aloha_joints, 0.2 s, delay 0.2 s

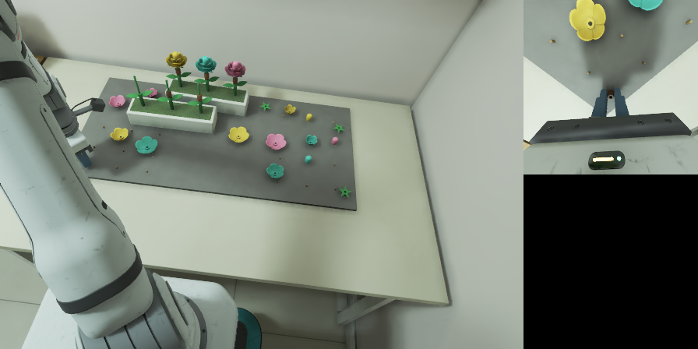R joints -38 38 112 0 30 78, 448 305 30, 0 0 -100, -65 -76 0, 13. Torso joints 495. Base. Camera 13 -130 738, 54 -2 -84, 9 -99 8
[-0.665, 0.670, 1.953, 0.006, 0.520, 1.367, 0.11, 0.495, 0.000, 0.000, 0.000]

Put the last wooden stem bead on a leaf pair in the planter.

[-0.633, 0.584, 1.927, 0.005, 0.632, 1.336, 0.09, 0.495, 0.000, 0.000, 0.000]
